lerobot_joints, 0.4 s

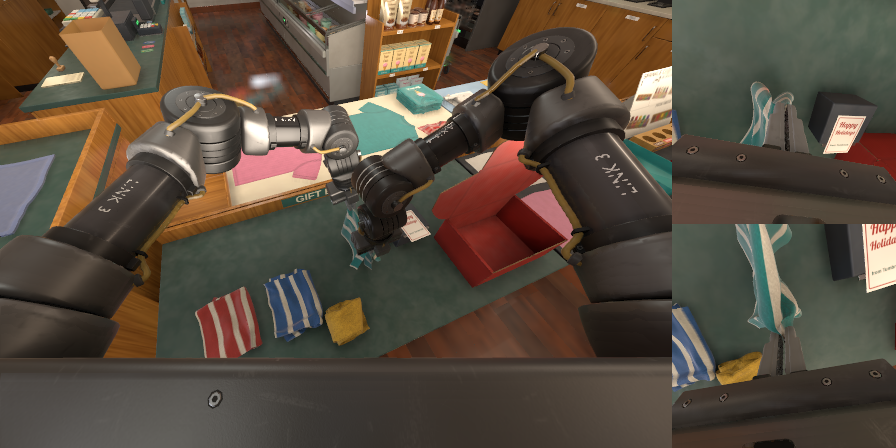R joints 102 5 -121 122 -67 -15 3, 430 -101 959, 21 -7 -98, 34 -93 14, 5. L joints 91 -4 -108 70 -62 3 6, 582 -49 959, 13 -17 -98, 33 -92 21, 2. Torso joints 817. Base. Head 0 54. Camera 123 0 1503, 58 0 -81, 0 -100 0
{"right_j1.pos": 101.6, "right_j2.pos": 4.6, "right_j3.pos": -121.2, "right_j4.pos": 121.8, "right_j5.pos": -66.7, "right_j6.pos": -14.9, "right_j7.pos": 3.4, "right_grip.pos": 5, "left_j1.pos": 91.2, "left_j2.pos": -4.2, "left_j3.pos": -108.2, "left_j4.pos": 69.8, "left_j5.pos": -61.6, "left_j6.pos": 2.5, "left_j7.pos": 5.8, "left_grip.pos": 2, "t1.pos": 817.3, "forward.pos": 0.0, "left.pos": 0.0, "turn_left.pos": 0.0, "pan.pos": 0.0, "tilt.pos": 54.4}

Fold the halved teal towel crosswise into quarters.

{"right_j1.pos": 101.5, "right_j2.pos": 4.5, "right_j3.pos": -121.2, "right_j4.pos": 121.8, "right_j5.pos": -66.8, "right_j6.pos": -14.9, "right_j7.pos": 3.5, "right_grip.pos": 3, "left_j1.pos": 91.2, "left_j2.pos": -4.1, "left_j3.pos": -108.2, "left_j4.pos": 69.8, "left_j5.pos": -61.6, "left_j6.pos": 2.4, "left_j7.pos": 5.8, "left_grip.pos": 0, "t1.pos": 817.3, "forward.pos": 0.3, "left.pos": 0.0, "turn_left.pos": 0.0, "pan.pos": -0.1, "tilt.pos": 54.4}
